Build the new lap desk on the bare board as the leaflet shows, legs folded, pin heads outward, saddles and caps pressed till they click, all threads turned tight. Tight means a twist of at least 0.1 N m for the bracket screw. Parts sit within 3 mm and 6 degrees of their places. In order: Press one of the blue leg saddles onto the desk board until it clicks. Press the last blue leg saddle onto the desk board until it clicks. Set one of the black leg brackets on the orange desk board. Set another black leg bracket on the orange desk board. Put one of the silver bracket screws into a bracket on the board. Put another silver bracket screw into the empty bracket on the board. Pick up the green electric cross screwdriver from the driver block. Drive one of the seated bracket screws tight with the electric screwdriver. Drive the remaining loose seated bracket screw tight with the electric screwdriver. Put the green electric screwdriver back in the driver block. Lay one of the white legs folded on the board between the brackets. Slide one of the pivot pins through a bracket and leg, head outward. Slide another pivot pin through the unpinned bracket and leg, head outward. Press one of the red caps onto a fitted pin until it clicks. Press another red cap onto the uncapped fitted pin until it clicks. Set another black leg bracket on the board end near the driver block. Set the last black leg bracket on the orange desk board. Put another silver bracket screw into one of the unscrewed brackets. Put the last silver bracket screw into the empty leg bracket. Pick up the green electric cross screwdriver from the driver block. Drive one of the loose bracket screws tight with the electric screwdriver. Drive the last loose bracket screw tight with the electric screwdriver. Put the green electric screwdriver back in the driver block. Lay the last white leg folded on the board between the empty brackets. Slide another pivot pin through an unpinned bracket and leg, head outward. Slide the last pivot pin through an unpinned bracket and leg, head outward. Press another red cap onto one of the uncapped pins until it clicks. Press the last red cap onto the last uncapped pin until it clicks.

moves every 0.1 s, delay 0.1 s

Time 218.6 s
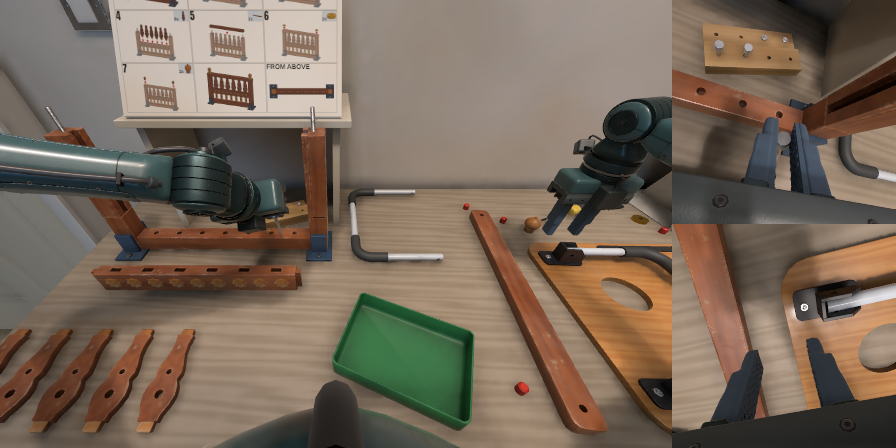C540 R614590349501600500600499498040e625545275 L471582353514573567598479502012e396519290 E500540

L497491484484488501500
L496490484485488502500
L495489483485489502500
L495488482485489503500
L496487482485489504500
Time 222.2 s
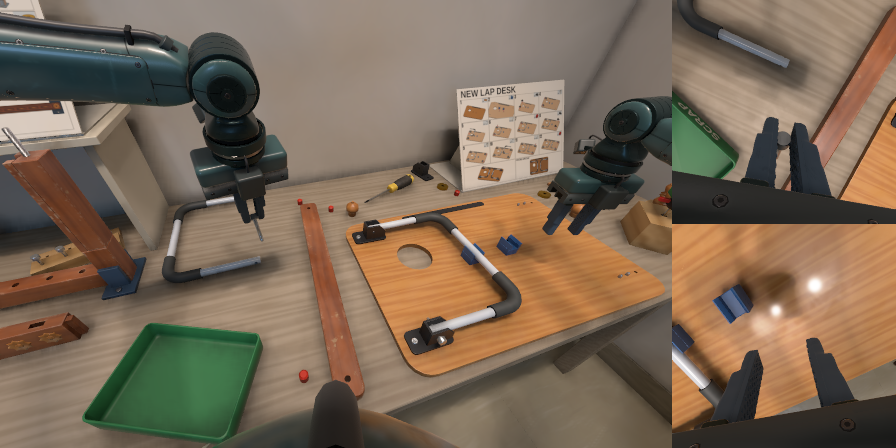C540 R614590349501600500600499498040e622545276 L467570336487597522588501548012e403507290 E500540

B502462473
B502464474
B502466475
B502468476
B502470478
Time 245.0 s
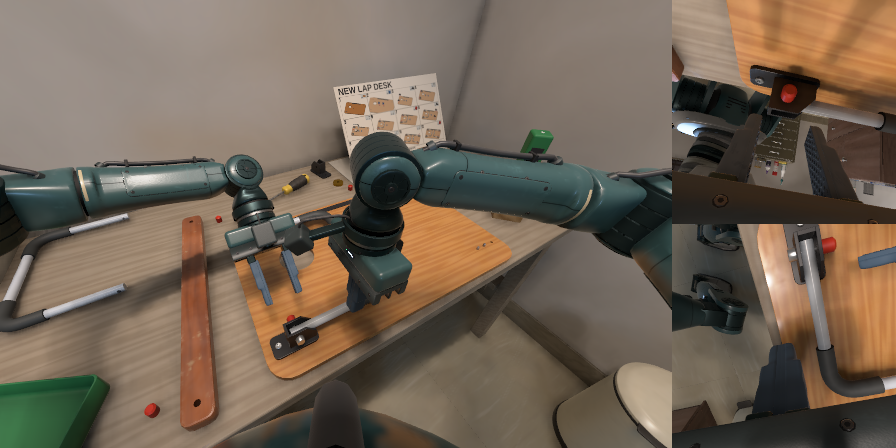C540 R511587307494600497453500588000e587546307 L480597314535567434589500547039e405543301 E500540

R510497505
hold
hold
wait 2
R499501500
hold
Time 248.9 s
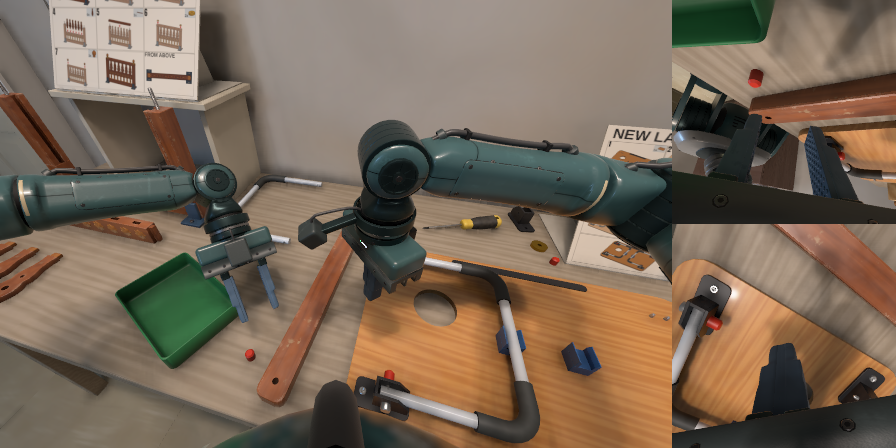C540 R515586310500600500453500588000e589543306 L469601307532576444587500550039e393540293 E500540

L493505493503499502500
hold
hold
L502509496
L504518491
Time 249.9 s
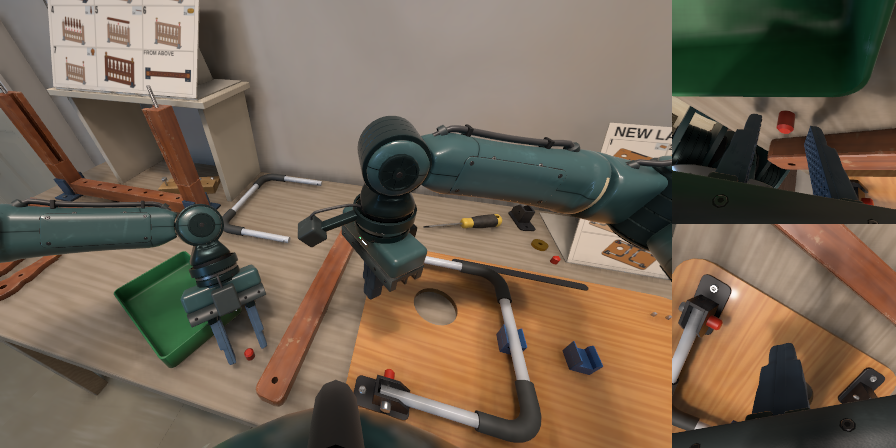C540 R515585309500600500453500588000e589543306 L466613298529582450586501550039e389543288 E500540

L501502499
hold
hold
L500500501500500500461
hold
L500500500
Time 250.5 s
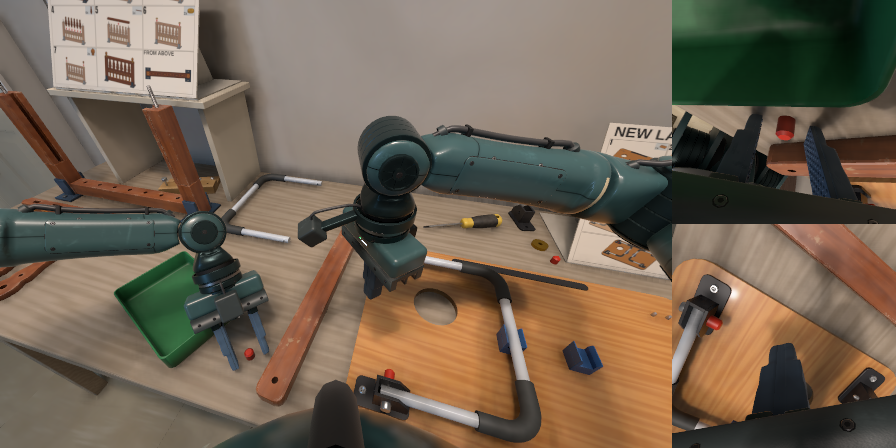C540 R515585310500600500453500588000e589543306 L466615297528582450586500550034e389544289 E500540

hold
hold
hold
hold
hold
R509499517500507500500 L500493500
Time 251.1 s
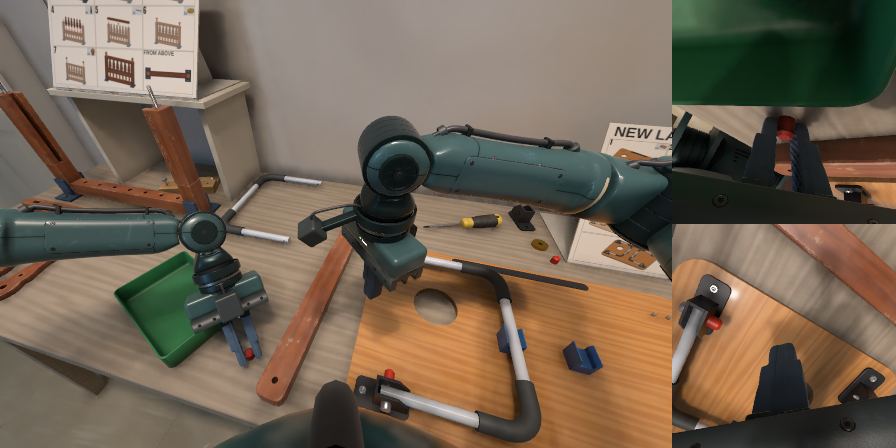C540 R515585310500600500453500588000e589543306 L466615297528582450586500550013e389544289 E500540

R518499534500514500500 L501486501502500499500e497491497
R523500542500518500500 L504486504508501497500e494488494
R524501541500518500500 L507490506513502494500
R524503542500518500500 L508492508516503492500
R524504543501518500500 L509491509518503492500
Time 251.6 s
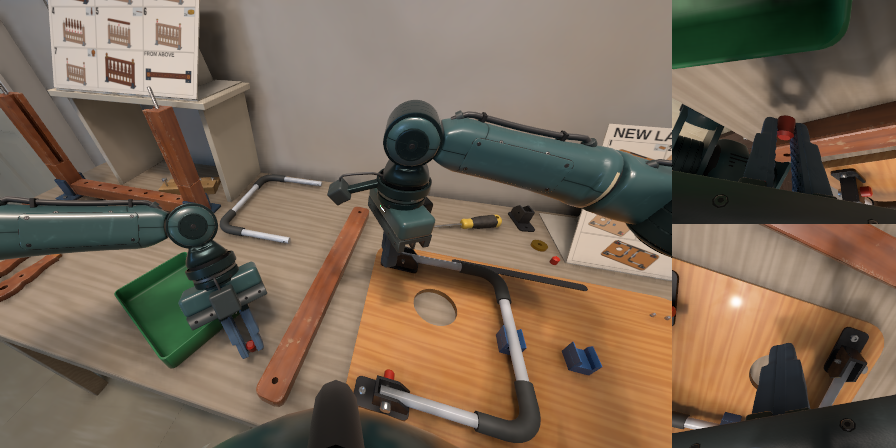C540 R525585327500600499477501597000e594543304 L468610299533586461587489548013e387541287 E500540

R523508542501518500500 L509491508518503492500
R522510541501517500500 L509492508518503493500
R521514540500517500500 L510493509519503494500
R520517538501517500500 L511493510519503495500
R519521535501518499500 L512493510519504496500
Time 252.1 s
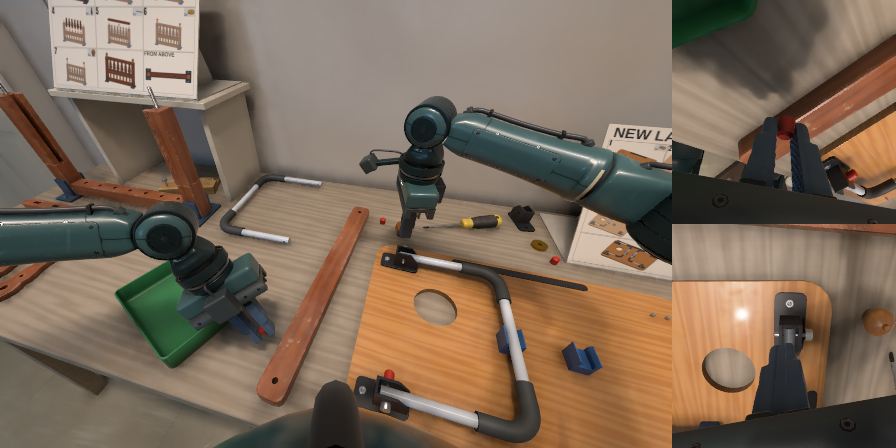C540 R537591349499600499509501600000e595545303 L473605304542590488587464534013e383539281 E500540

R516523530501517499500 L513494511519504496500e501494500
R510516518500510500500 L517495512519503497500e504496505
R503506507e499499501 L520495512519503498500e507498510
R500500501501501500500 L524495513519503499500e515499517
L526496515519503499500
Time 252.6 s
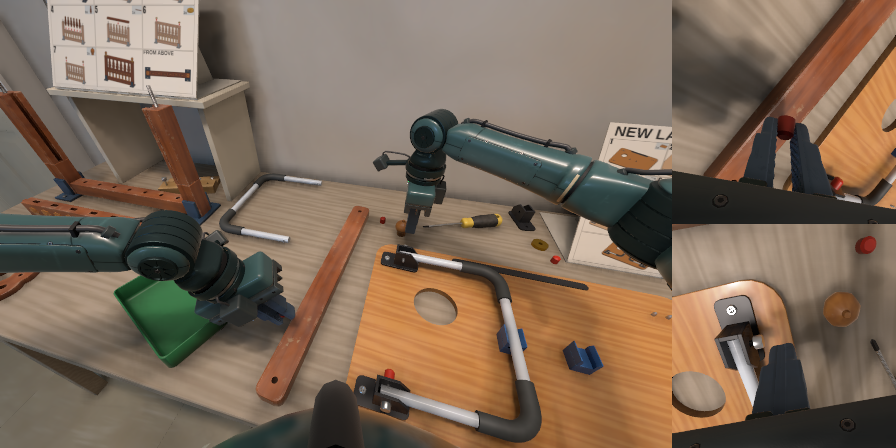C540 R543598359500600500528501596000e593548304 L482602310547587516586451513013e384538282 E500540

L530497516519502500500
L534497517520502501500
L538497518520502502500
L541498519520502503500
L544499521520501504500
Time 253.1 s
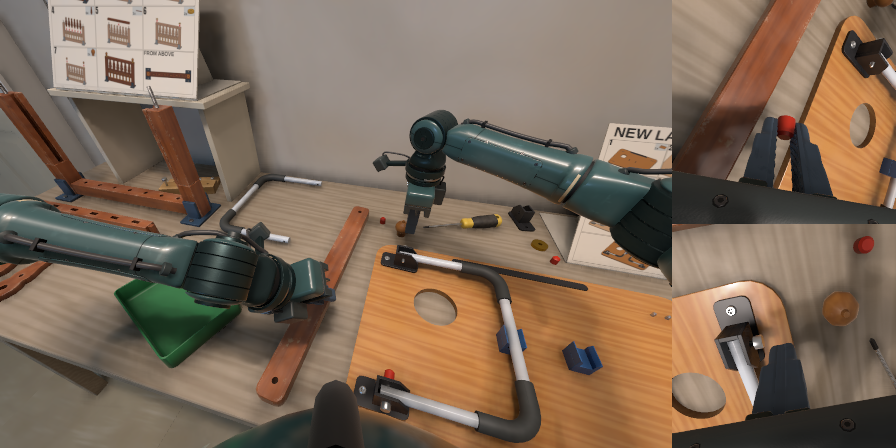C540 R543598359500600500529500596000e593548304 L500600318547577542587451492013e398540296 E500540

L547500521519501504500
L548502522519501505500
L548505524519500506500
L548508525519500507500
L544510524517499508500
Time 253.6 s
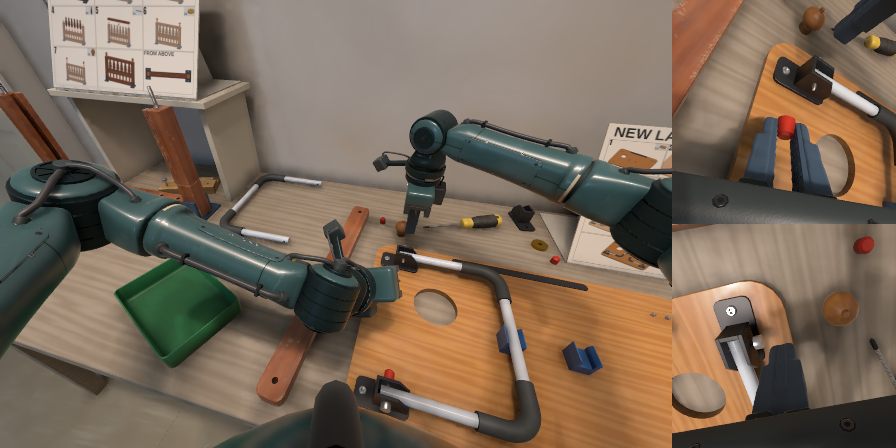C540 R543598359500600500528500596000e593548304 L525601330542562566590465476013e428546310 E500540

L528507515511499506500
hold
hold
hold
hold
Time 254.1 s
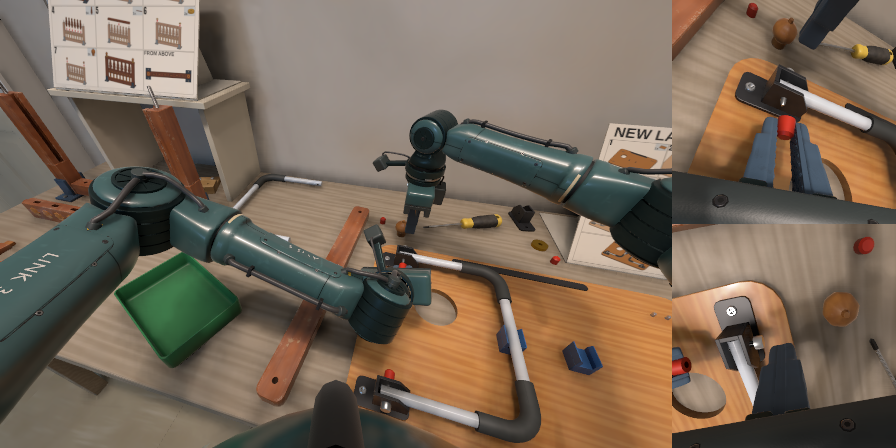C540 R543598359500600500528500596000e593548304 L535603335538555574593474473013e445549311 E500540

hold
L499501501
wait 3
R499511498 L501508503500502500500
R497522496499501500500 L503515506501504499500
R497525496499502500500 L503513508
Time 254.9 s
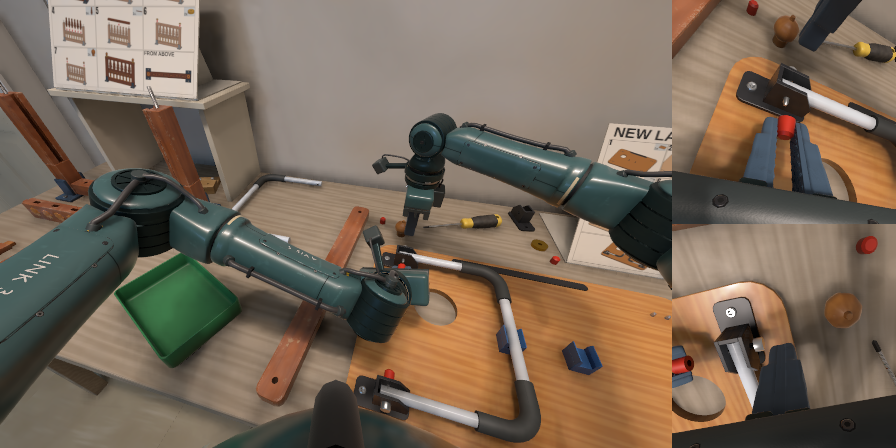C540 R542601358500600500529500596000e593548304 L535606336539556574592474471013e444549311 E500540

R498519497 L503506508
R499511497 L502502505
R499504497
R499500496
R499499496
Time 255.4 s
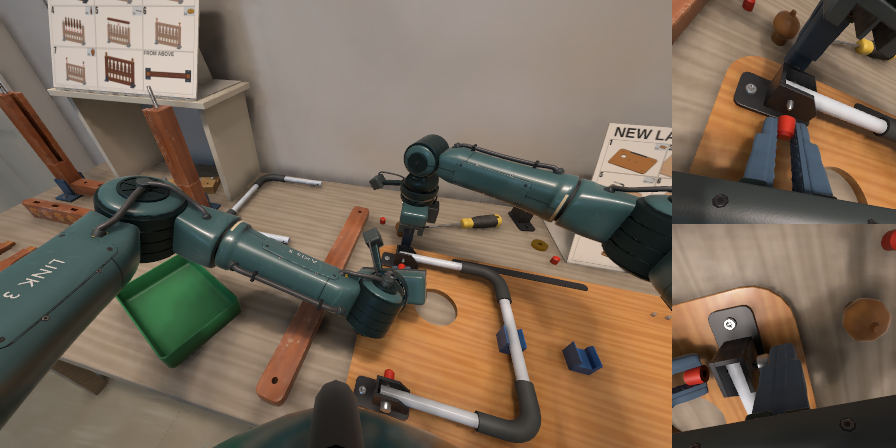C540 R541608357500600500530500595000e593552303 L536608338540555573591474469013e444552311 E500540

R499500496
R498500496
hold
hold
hold
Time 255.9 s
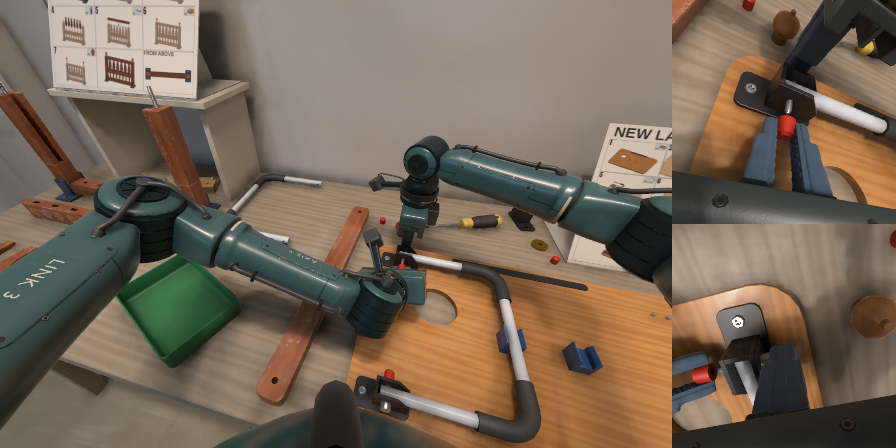C540 R541607355500600500530500595000e594553303 L536608338540555573591474469013e444552311 E500540

hold
L500500499
L501499499
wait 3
L500501501499500501500
L500501503
L501500505
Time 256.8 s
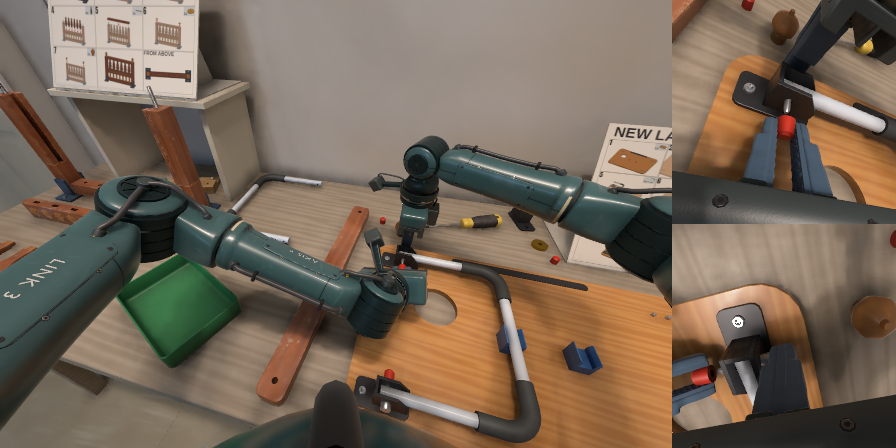C540 R541607355500600500530500595000e594553303 L536608338540555573592474469013e444551311 E500540

L501500505
L501500505
L501500505
L502500505
L502500505
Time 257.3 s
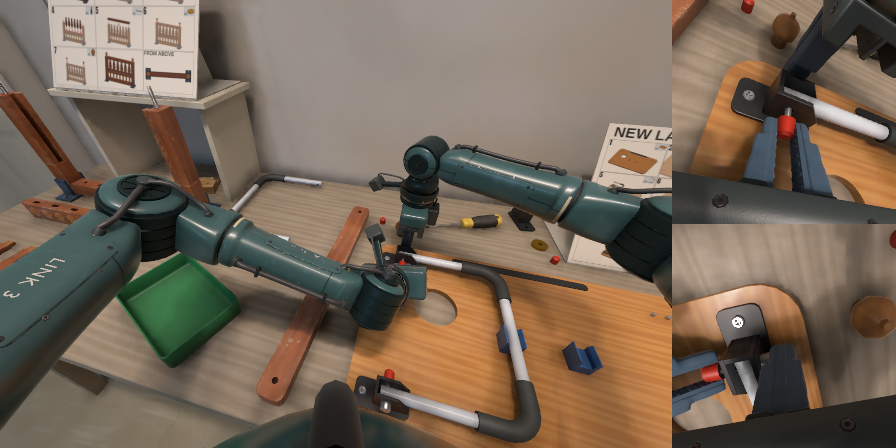C540 R541607355500600500530500595000e594553303 L537608341540556573592474469013e445551311 E500540

L501500503
hold
hold
hold
R499500498 L501500502
R499500497 L502500504
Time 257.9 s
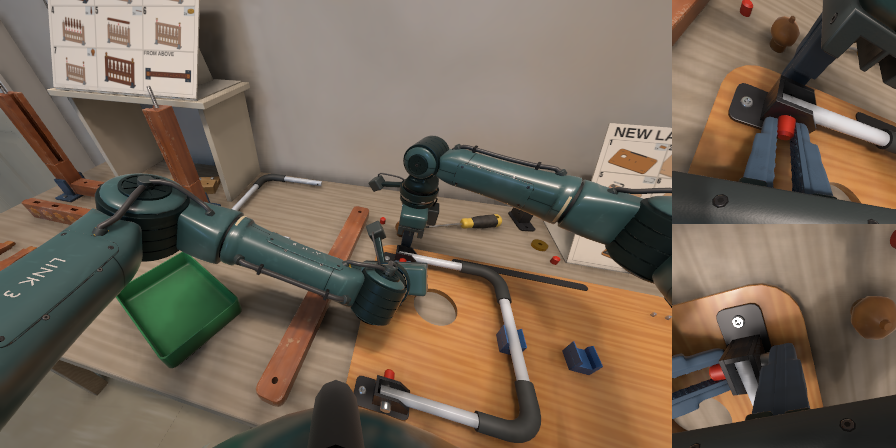C540 R541607355500600500530500595000e594553303 L537608342540556573592474469013e445551311 E500540

R499500495 L502500506
R498501494 L502500508500500500500
R497501493 L502500510
R496501492 L503500512
hold
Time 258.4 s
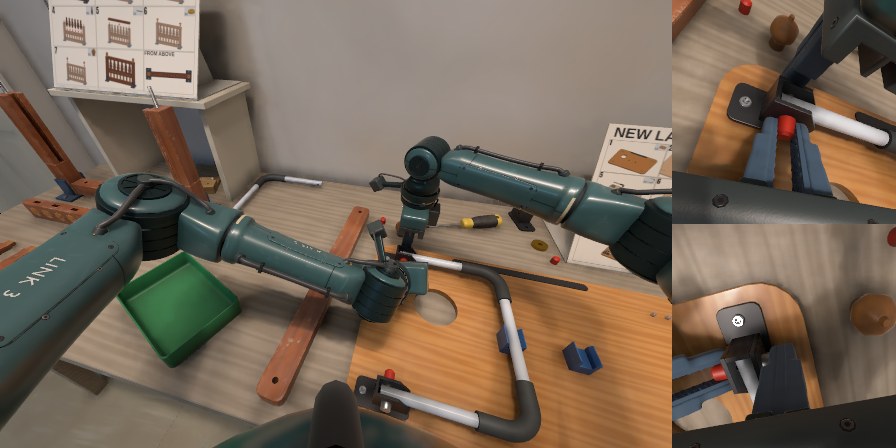C540 R541607355501600502531498595000e595553303 L538608342540557572592474469013e445551311 E500540

L503500512501500500500
hold
hold
R497502494 L502500509
R498502495 L501500506
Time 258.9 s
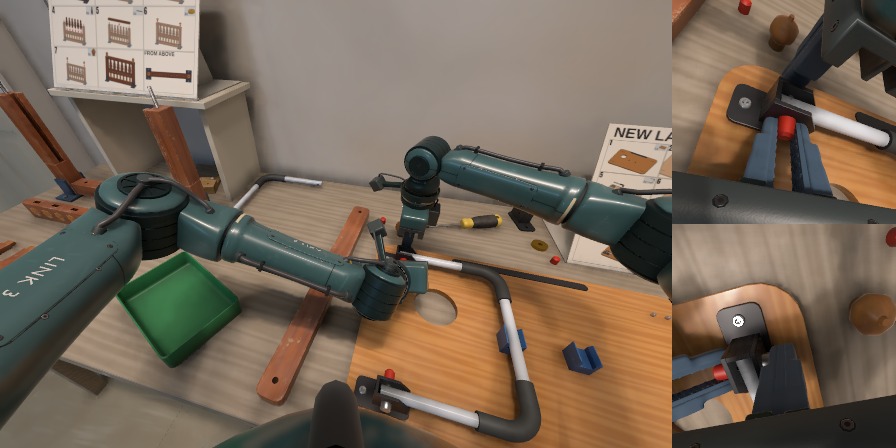C540 R541607355501600503531497595000e595552302 L538608342540557572592474469013e445551311 E500540

R498502497 L500500503e503499500
R499502499 L499500501e502498500
L499500499
L499500497
hold
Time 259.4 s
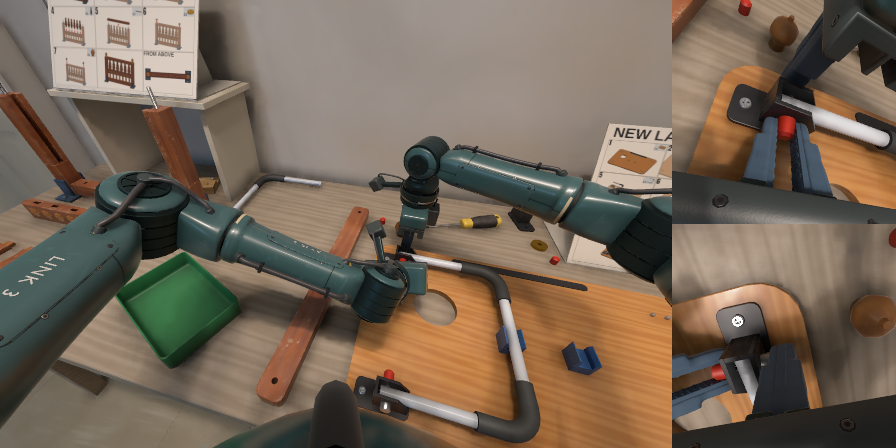C540 R541608355500600500530500595000e594553303 L537608342540556572592474469013e445550311 E500540

R500501499 L499500497
hold
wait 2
L499500498500500500515
hold
hold
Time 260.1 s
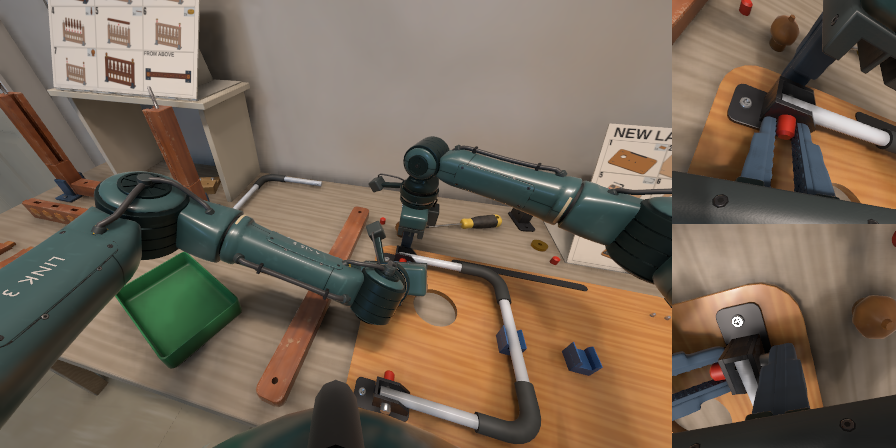C540 R541608355500600500530500595000e594553303 L537608342540556572592474469021e445550311 E500540

hold
hold
hold
R501498503 L499496496
R502493505500500500510 L497490492
R503479507501502500508 L490479487497500502500
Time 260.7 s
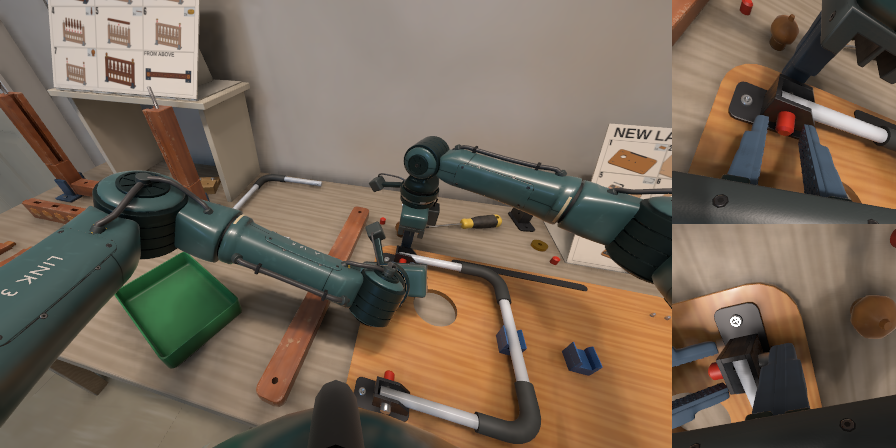C540 R541607355500600500530500595000e594553303 L537607340540556572592474469028e445550311 E500540

R505468507501505499509 L483471483494500504500
R510470507503511498500 L472470480490501506500
R514481507504516498510 L463476478486502508500
R517487508505518498500 L456482479484502510500
R519488508505519499511 L453486479483502510500
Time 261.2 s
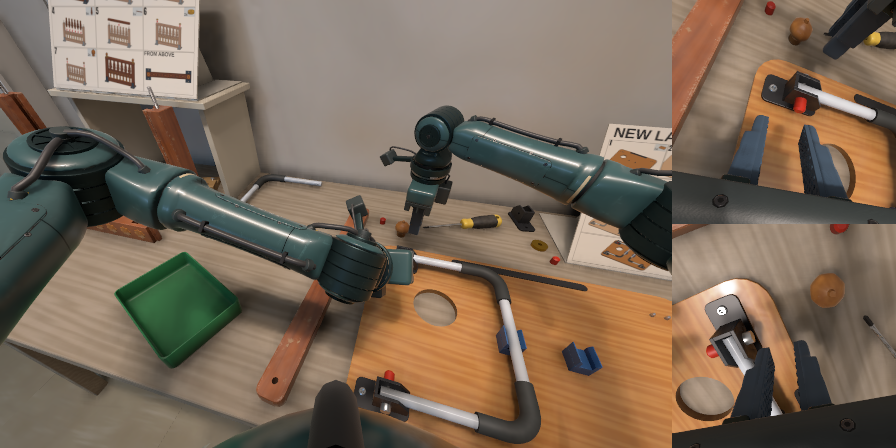C540 R546595359502600504546495588020e595548303 L523594331535571562593479472028e434537311 E500540

R520489508505519499500e510491495 L450488480483502510500
R523491508505519499511 L448490480484503510500e457478481
R525492509505518499500 L446492481484503510500
R526493509506518499508 L446493483484503510500
R527495509506518500500 L446495485484502510500
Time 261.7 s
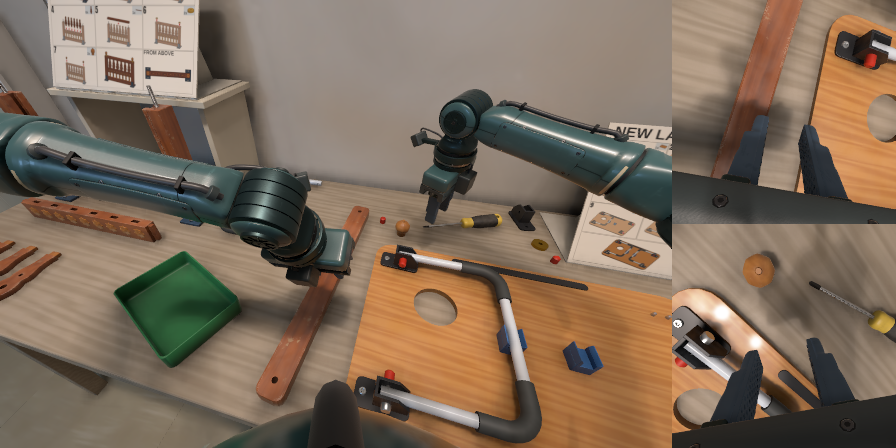C540 R558589363507599512573487567045e600544300 L496588321522590537595488473028e412525302 E500540

R530496510506518500510 L445496485485502509500
R532497510506518500500 L444496486486503509500
R532498510507518500511 L444497487487503508500e466502471
R534500511507518501500 L444497487488503508500e467502469
R534501511507517501504 L445497487489502507500e468504467
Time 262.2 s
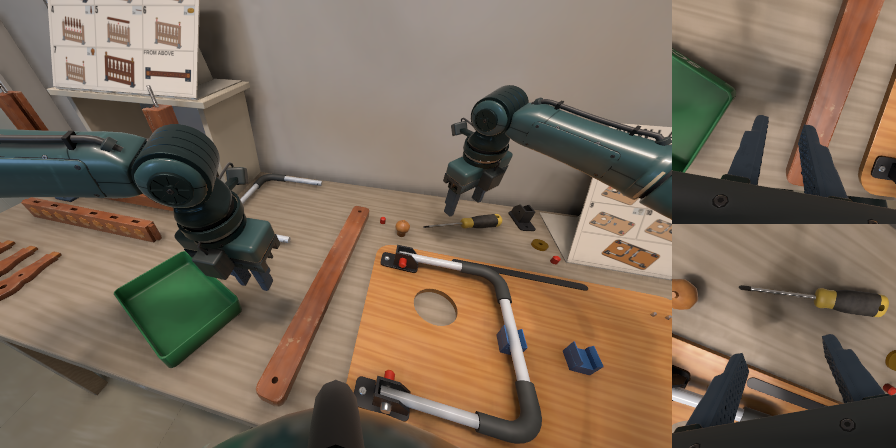C540 R574588368512597520591481538067e607544296 L468586314509599513595496471028e392525288 E500540

R535502511507517501500 L445499487490502507500e471508467
R536503512507518502503 L448499488492502506500e474509467
R537505512508518502500 L466500492495502504500
R536506512508517502500 L487500497
R535507513508517503500
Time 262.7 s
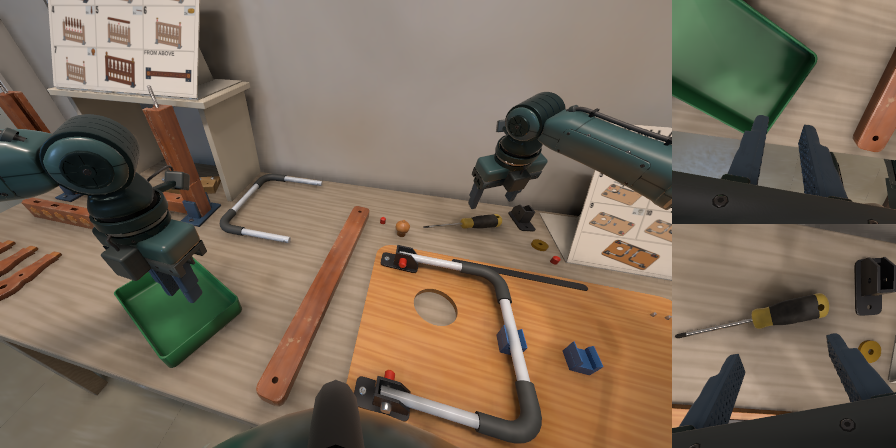C540 R593589375517594528598481504073e612545291 L445585309500600500595500467028e379528272 E500540

R535508513509517503500
R534508513509517503500
R533510513509516503500
R532511513509516504500e503503496
R531512513509516504500
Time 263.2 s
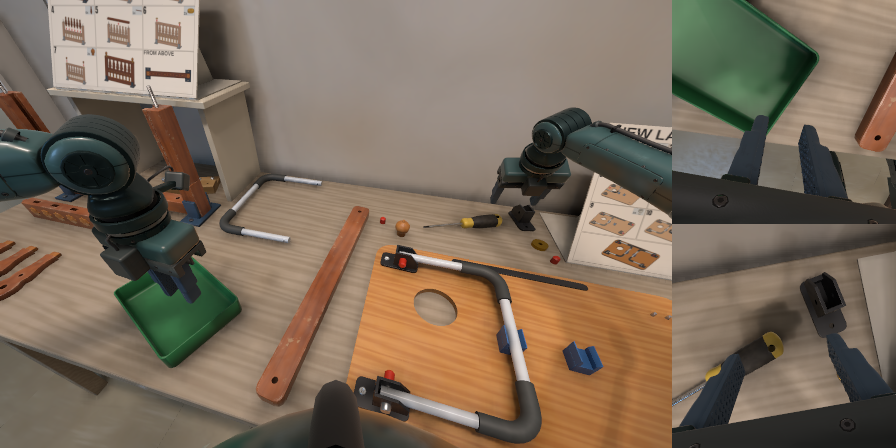C540 R610594381521591537595489472073e614548288 L445585309500600500595500468028e378528272 E500540

R529514513509516504500
R525515512509515504500
R516509508506510503500
hold
R499500501501500500500
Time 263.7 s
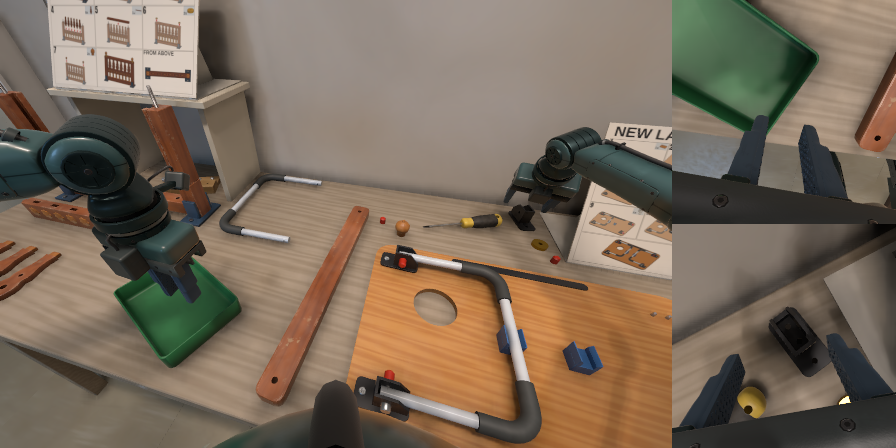C540 R623600387525587543586500449073e614551288 L445585309499600500595500468028e378528272 E500540

R499500500
hold
R501501500
R504510503500501500500
R507519507500503499500
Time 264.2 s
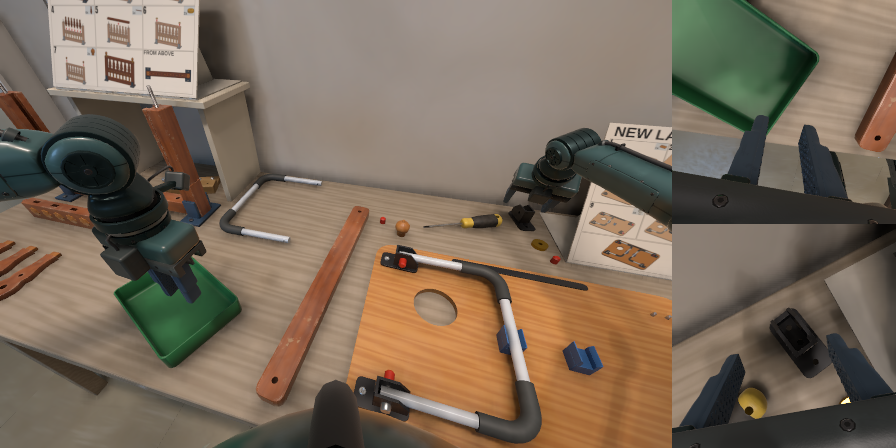C540 R623600387525587543586500450073e614551288 L445585309500600500595500468028e378528272 E500540

R508521508499503499500
R507518508499502500500
R505514507500501500500
R503512505
R502507503
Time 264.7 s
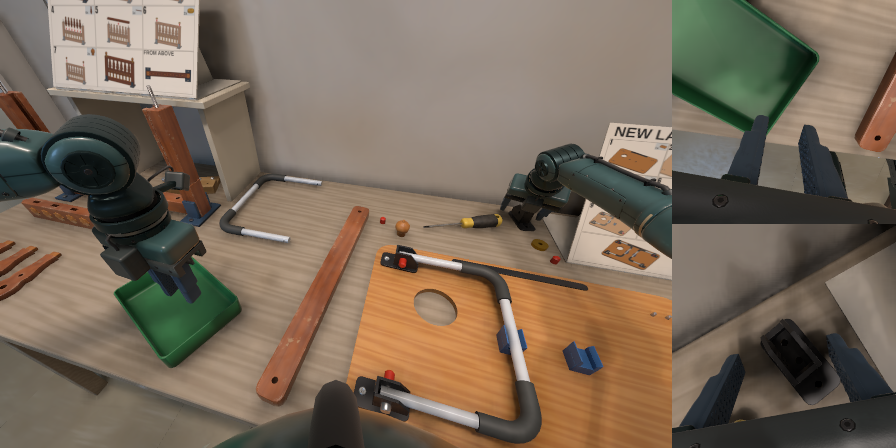C540 R626610391527587541584499446073e608555293 L445585309500600500595500468028e378528272 E500540

hold
hold
hold
R501500500500500500460
R501500500500500500460
R500500500500500500460
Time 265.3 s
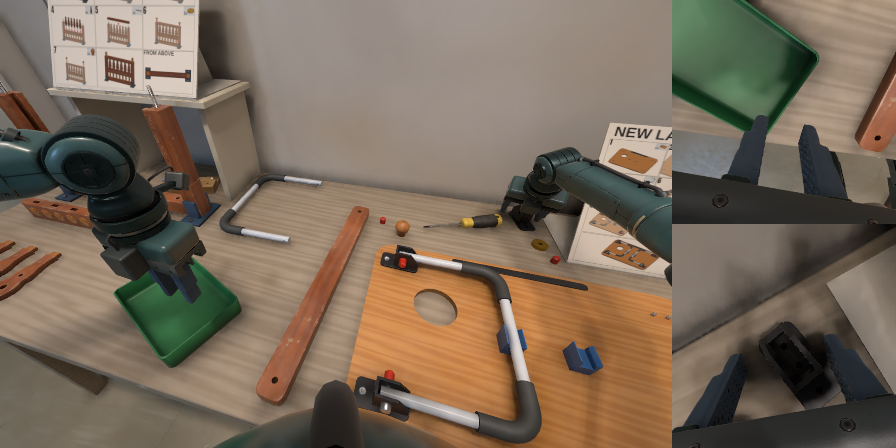C540 R627611391527587542584499446064e607556294 L445585309500600500595500468028e378528272 E500540

R499500500500500500460
R500500500500500500460
R500500500500500500460
R500500500500500500467
hold
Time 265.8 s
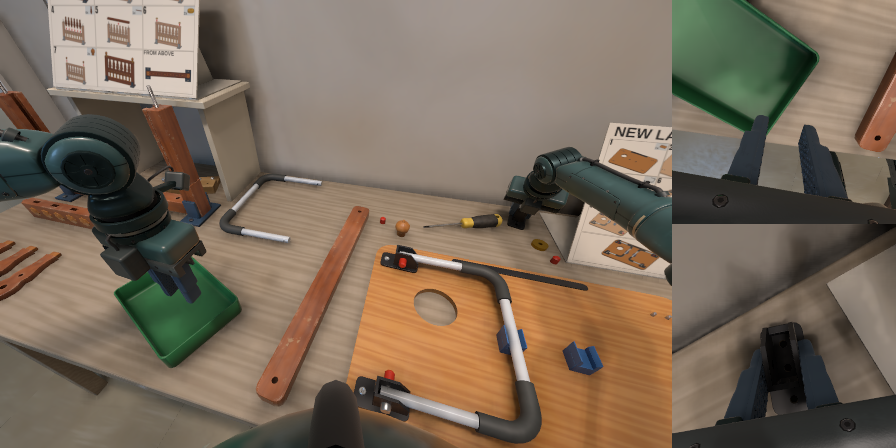C540 R626611391527587542584499446026e607556294 L445585309500600500595500468028e378528272 E500540

hold
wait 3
R500490500
R500481499500499500500
R496477495497493500500
R490481489494486499500
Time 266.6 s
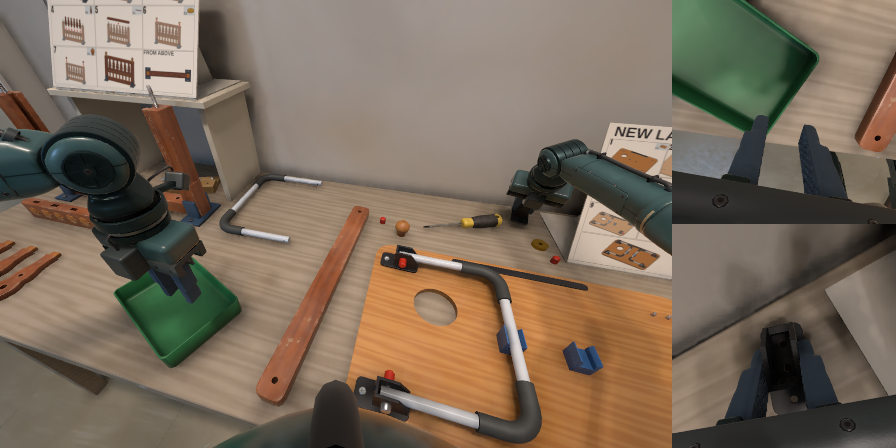C540 R626606391526587542585499448025e608554293 L445585309500600500595500468028e378528272 E500540

R488483486493482499500
R488485485493482499500
R489487485493482500500e510491492
R489489486494482500500e509492493
R489490486494481500500e508494492
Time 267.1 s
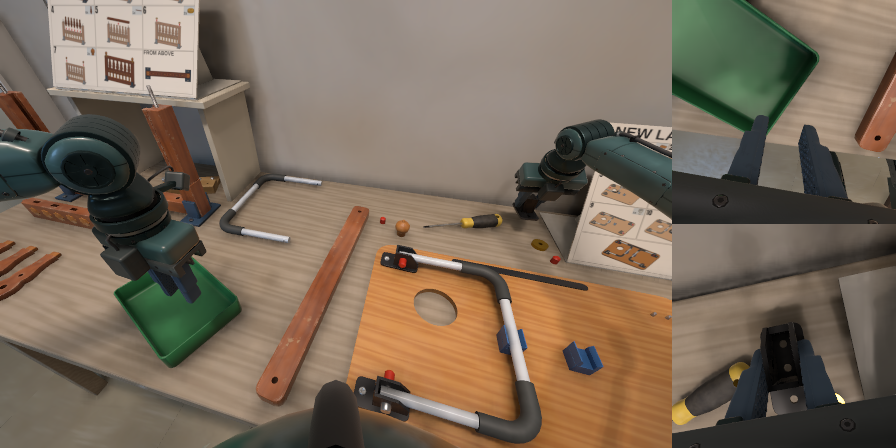C540 R620598383515591538597493478025e614550288 L445585309500600500595500468028e378528272 E500540

R489492487495481500500e507496493
R490493487495481501500
R490494487495481501500
R491495488496481501500
R491495489497481501500
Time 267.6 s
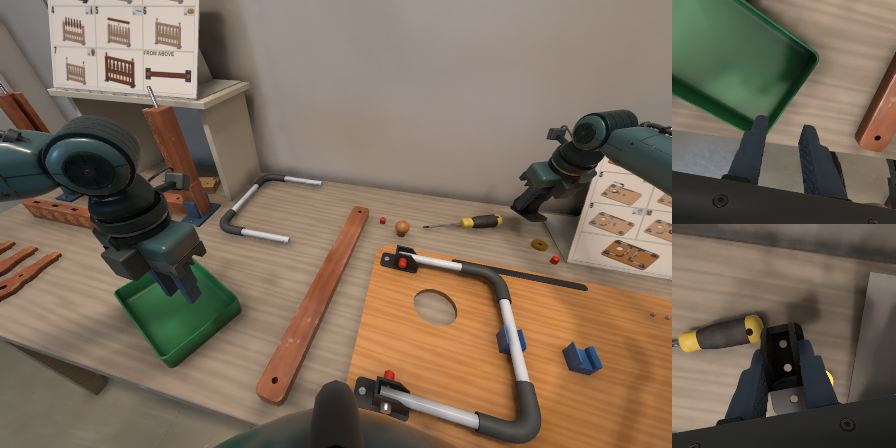C540 R615594377502595532599494513025e618548285 L445585309500600500595500468028e378528272 E500540

R491496489497481502500
R491497489497481502500
R492497489497481502500
R492497490498481502500
R492497490499481503500
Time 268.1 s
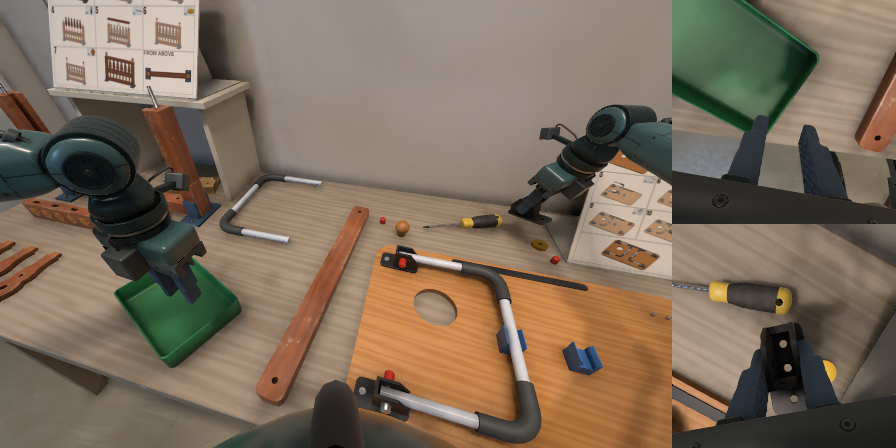C540 R610592371489596526589498546025e619548282 L445585309500600500595500468028e378528272 E500540

R492498490499481503500
R493498490499481503500
R493498491500481503500
R493498491500481504500e501498498
R492498490501481504500
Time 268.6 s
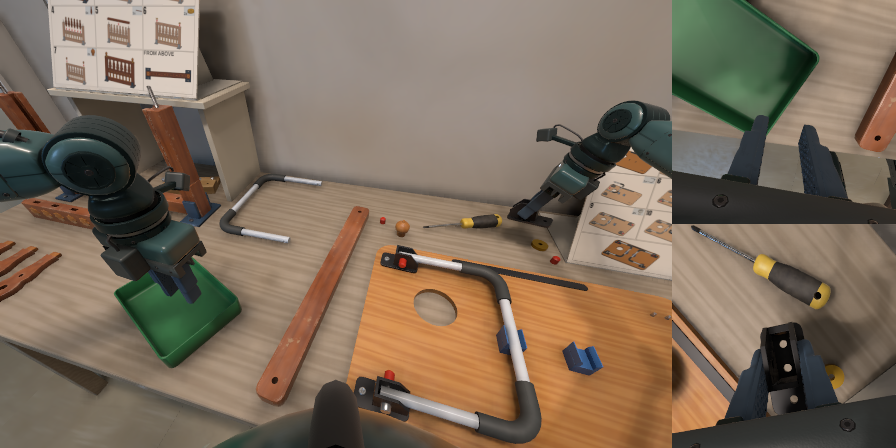C540 R606591366475595519567503574025e620549281 L445585309500600500595500468028e378528272 E500540

R493497490501482504500
R493497490502482505500
R492497490502481505500
R492498489502481505500
R491497489503482506500
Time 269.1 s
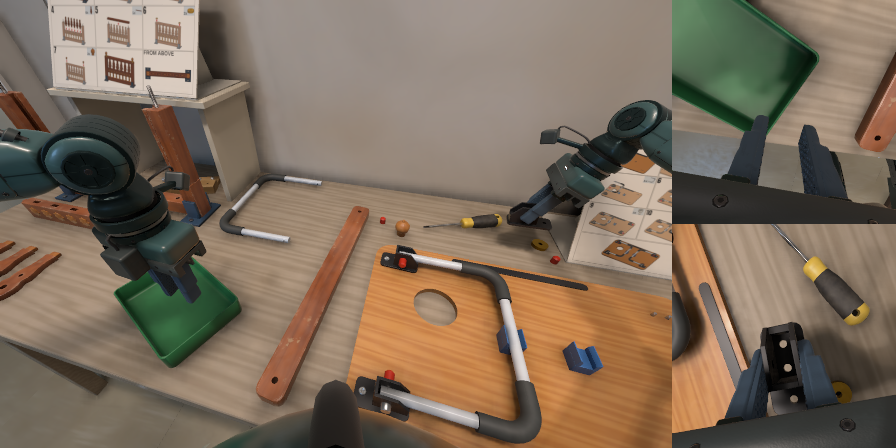C540 R602589360463592511538504592025e621549280 L445585309500600500595500468028e378528272 E500540

R491497488504482506500
R491497487504482506500
R491497487503483506500
R494498492502490504500
R498499497501496502500
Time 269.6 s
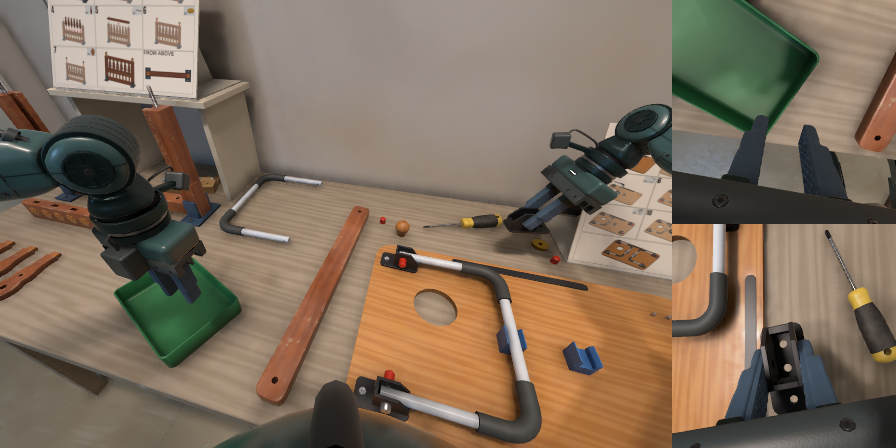C540 R598588354451587503507501600025e622550279 L445585309500600500595500468028e378528272 E500540

hold
hold
B500500499
B498496493
B494489482
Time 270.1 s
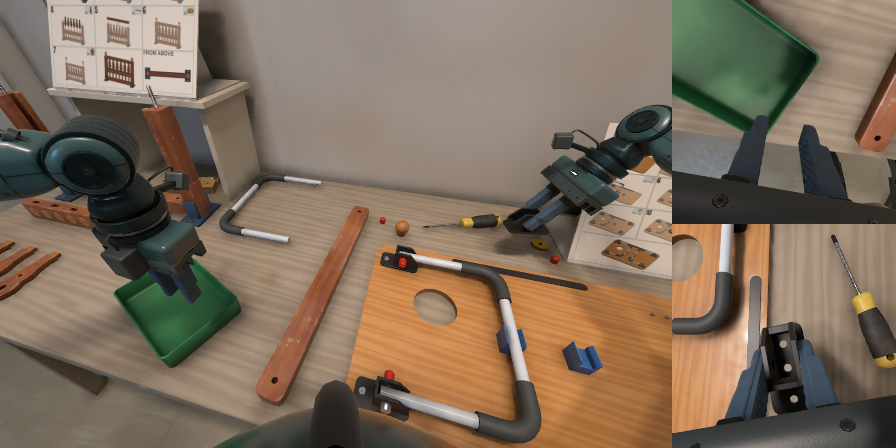C540 R597588354450586503506500600025e622551279 L445585309500600500595500468028e378528272 E500540

B489480469
B485474459
B482470453
B481468450
B482469452
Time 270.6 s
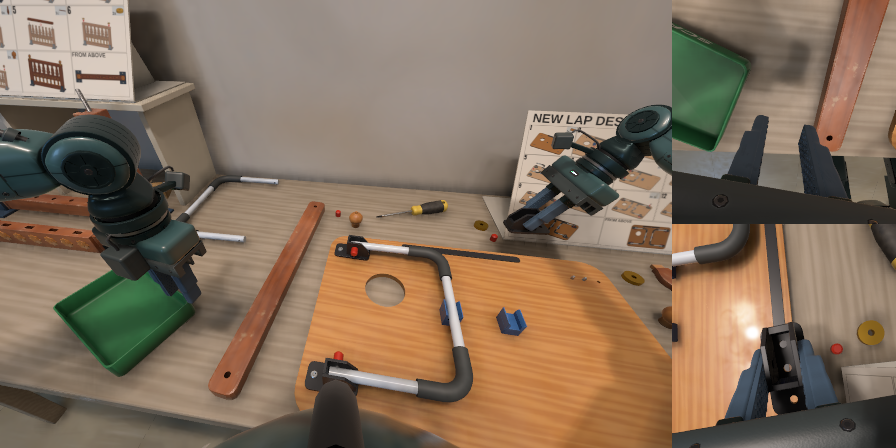C540 R598588354450586503506500600025e620551281 L445585309500600500595500468028e376528271 E500540

B485474457
B488480467
B492487479
R499500500 B497494491
hold
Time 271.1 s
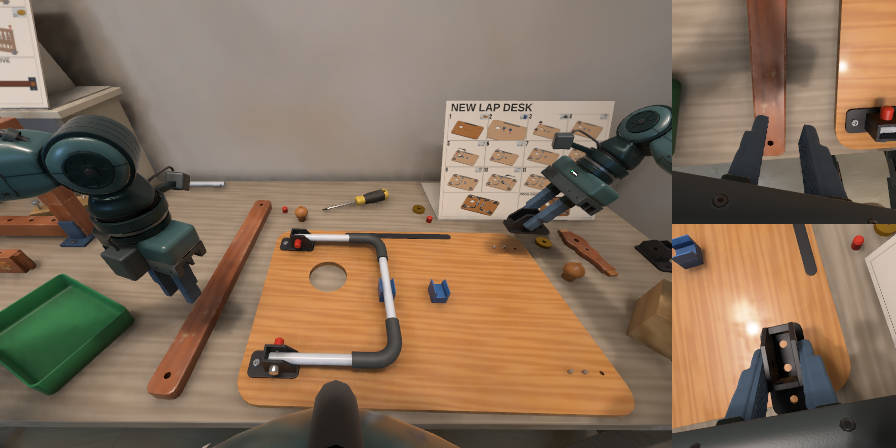C540 R597588354450586503506500600025e621551279 L445585309499600500595501468028e378528272 E500540

hold
hold
hold
hold
R502501501
R511506508
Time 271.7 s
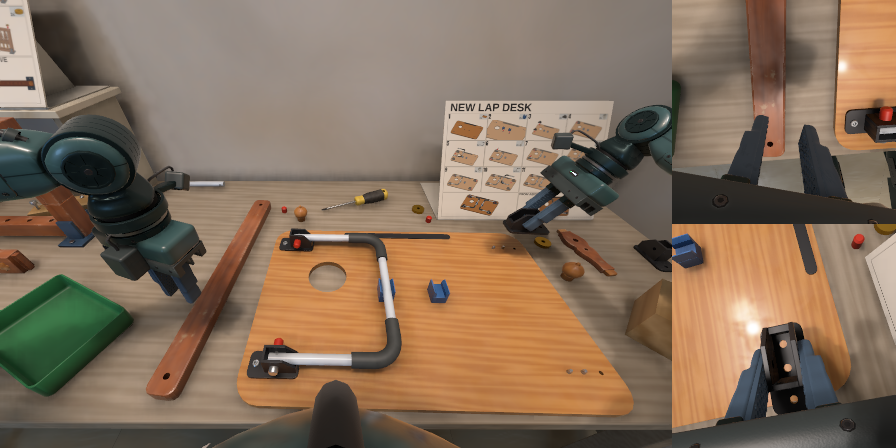C540 R597588354450586503506500600025e622551278 L445585309500600500595500468028e378528272 E500540

R521512516500500499500
R521520518
R516525514
R509519507
hold
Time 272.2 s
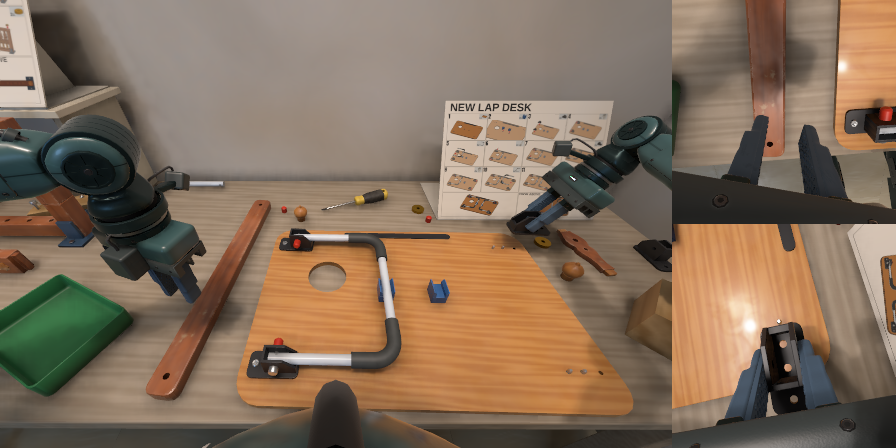C540 R605595360450587503506500600025e616552286 L445585309500600500595500468028e378528272 E500540

hold
hold
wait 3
R500499501
hold
hold
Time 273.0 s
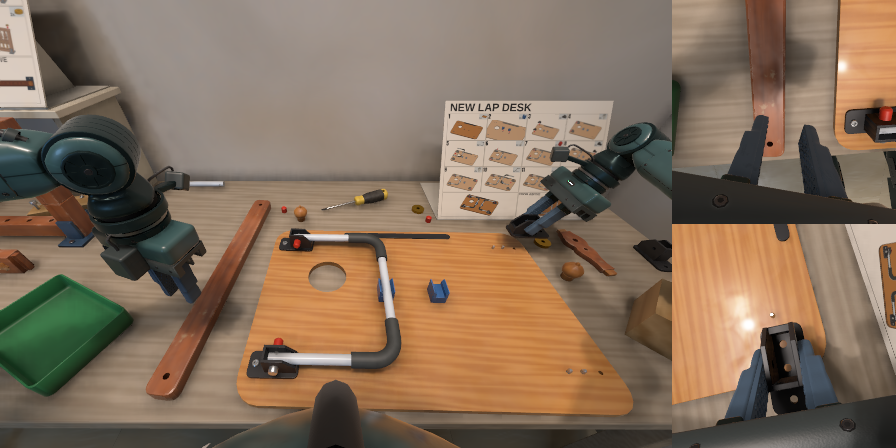C540 R606597361450587503506500600025e615553286 L445585309500600500595500468028e378528272 E500540

hold
R485508497501498501500
R472516494501497502500
R473521493501497502500
R483520495
R491516498500499501500
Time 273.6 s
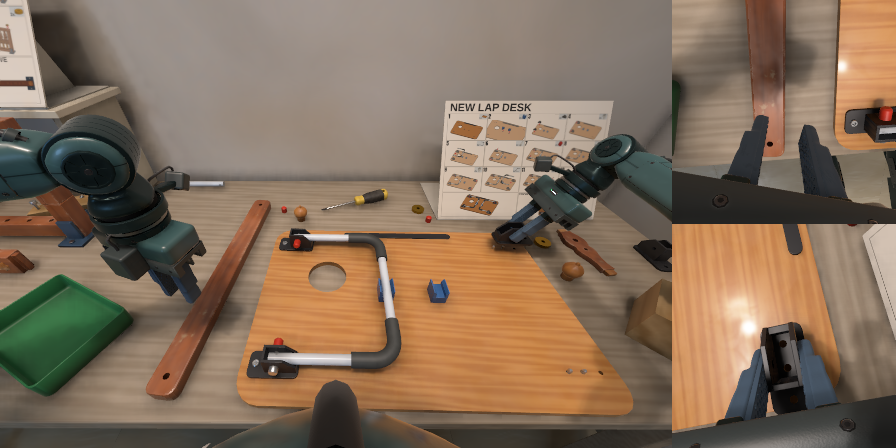C540 R598602359449586502503499600025e617556284 L445585309500600500595500468028e378528272 E500540

R497511500
R500508500
R500511499
R500512499
hold
